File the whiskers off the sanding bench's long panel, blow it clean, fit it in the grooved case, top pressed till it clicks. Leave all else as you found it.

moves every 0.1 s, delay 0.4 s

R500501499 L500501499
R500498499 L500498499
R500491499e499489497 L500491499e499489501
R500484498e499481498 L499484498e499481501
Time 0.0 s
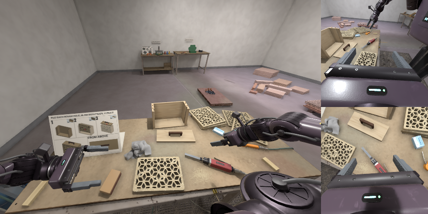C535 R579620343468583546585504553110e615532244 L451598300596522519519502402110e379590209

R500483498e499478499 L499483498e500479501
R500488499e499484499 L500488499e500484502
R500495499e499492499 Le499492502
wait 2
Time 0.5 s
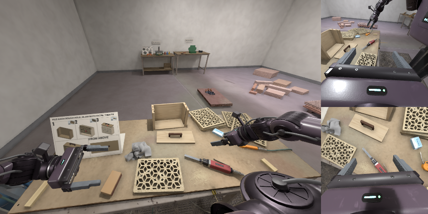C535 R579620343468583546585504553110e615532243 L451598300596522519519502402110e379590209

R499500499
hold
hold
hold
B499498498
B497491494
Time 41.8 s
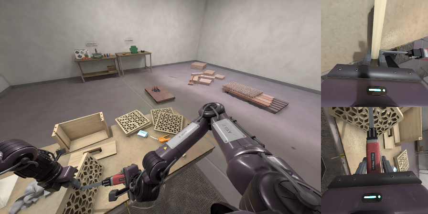C535 R455643307440567544475432569043e551574331 L405647299521598503597479513018e379552228

R496495507511499500500
L502501500
R503499503501503501500
R502499502502503501500
R501499501503502502500
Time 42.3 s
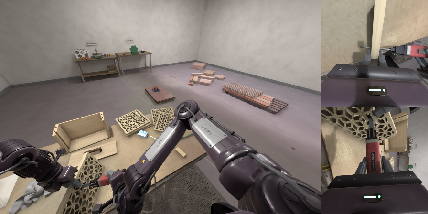C535 R442644308437553558472416546043e529570329 L405647299521598503597478513018e380552229

R500498501505501502500
R501498501505502502500
R501498501504502501500
hold
R502500499
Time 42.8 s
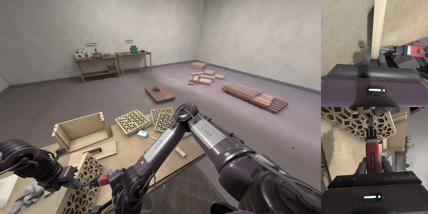C535 R442644308438550560472414543043e528572328 L405647299521598503597478513018e379552228

R505506489498502502500
R507512479495502501500
R506509482495499501500
R503504493
R501502498501496500500
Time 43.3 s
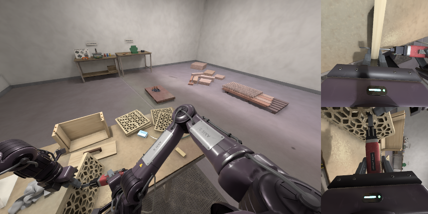C535 R443644307439549563474413543043e527575328 L405647299521598503597479513018e379552228

R502502499503496500500
R501501498504496500500
R502501498503496500500
hold
R502502498498498498500
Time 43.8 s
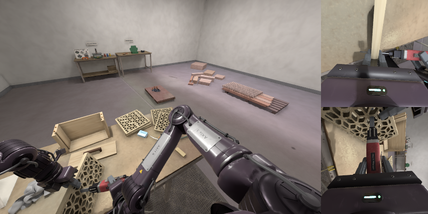C535 R443646303436548560476413544043e523572327 L405647299521598503597479513018e379552228

R502503498488501497500
R502504497478503495500
R504504498473504495500
R505504499473505495500
R505504500473505494500
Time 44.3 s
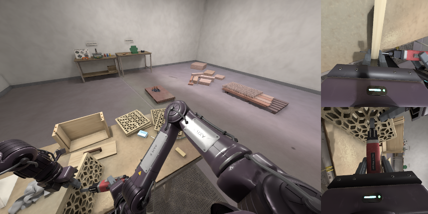C535 R443646302436552557475416548043e524570328 L405647299521598503597478513018e379552228

R504504499473505494500
R504504498473506495500
R503503496472506495500
R502502497472505495500
R501501497475505495500
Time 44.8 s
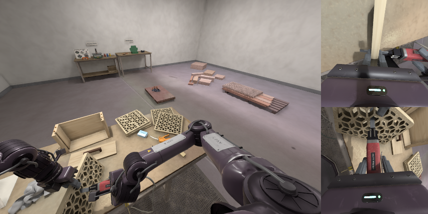C535 R444648302446579528477454586043e546593325 L405647298521598503597479513018e379552228

R501499497485503496500
R501499498
R501499499500499499500
R501499499500499498500
R501499499498499498500
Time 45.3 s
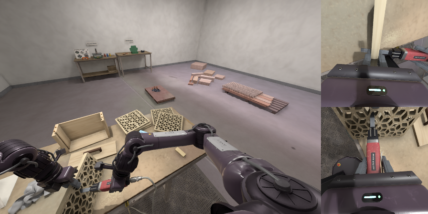C535 R444649301455589494485499599043e547595324 L405647298521598503597479513018e379552228

R501500499497499498500
R501500499497500499500
R501499499497500499500
R501499499498499499500
R500498501500499499500
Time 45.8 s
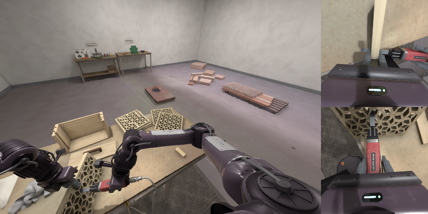C535 R445649301457590492486502599043e546594325 L405647299521598503597479513018e379552228

R498492511503498501500
R496486521505498502500
R497489516504500503500
R500496507501501503500
R501498502498502503500
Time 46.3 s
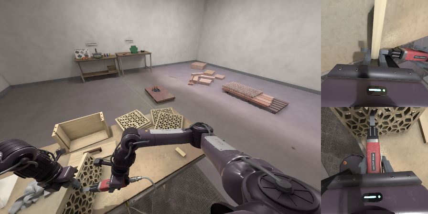C535 R444648303458590491485503599043e545593325 L405647299521598503597479513018e379552228

R500498501497503502500
R500498500497503502500
R501498501497503502500
R501498501498503502500
R503499501501502502500
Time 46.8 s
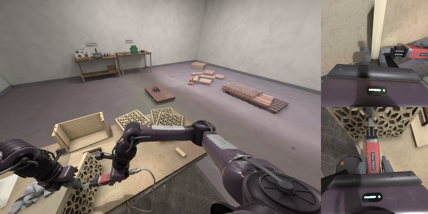C535 R443645306455589490484503599043e546592325 L405647299521598503597479513018e379552228

R516500499510500503500
R532499497519498503500
R546495499519497502500
R549492507516496501500
R530505524510497501500
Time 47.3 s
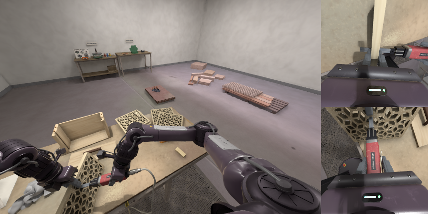C536 R446645306452587493484499599042e552593325 L405647299521598503597479513018e379552228

R507520539505499500500
R496527546503500500500
R495525543503500500500
R499514525
R501503507
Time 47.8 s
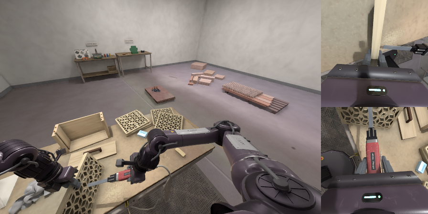C535 R462647316450585513480474594043e570590323 L405647299520598503597479513018e378552229

R501499499501500501500
hold
hold
hold
hold
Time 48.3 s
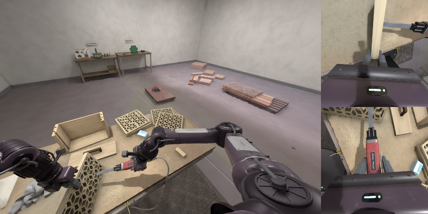C535 R461655328449585516480471594043e572591322 L405647299521598503597479513018e379552228

R500498499
R499497498
R499497498
hold
hold
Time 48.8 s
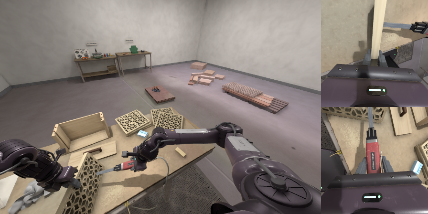C535 R461654327449585516480471594043e571591322 L405647299521598503597479513018e379552228

hold
R500499499
R497499497500501501500
R489501496
R479504495499500500500
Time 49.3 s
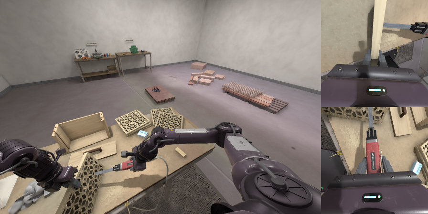C535 R460654327449585516480471593043e571591322 L405647299521598503597479513018e379552228

R467507494492501498500
R462508492485503497500
R475508488483504497500
R492508485484504496500
R501504490490502497500
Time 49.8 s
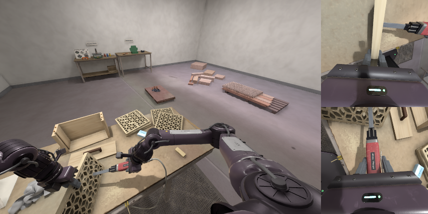C535 R450656325450586512482476595043e560594324 L405647299521598503597479513018e379552228

R503501495497500498500
R502500498500499498500
R501499499500498498500
R501499498498499498500
R502499498496500498500
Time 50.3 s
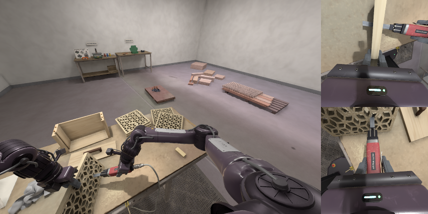C535 R444660321455589496488499599043e549596323 L405647298521598503597479513018e379552228

R502499498496499498500
R502500499497499499500
R501500499498499499500
R501498501500499499500
R498491511503498500500
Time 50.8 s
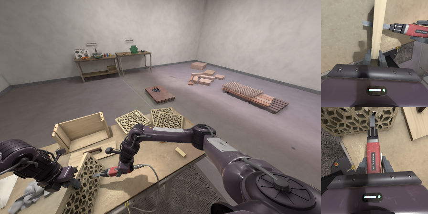C535 R444660321458590492488503599043e547596324 L405647298521598503597479513018e379552228

R495486520505498502500
R497489516504499503500
R500495507502501503500
R501497502499502503500
R501498501497502502500
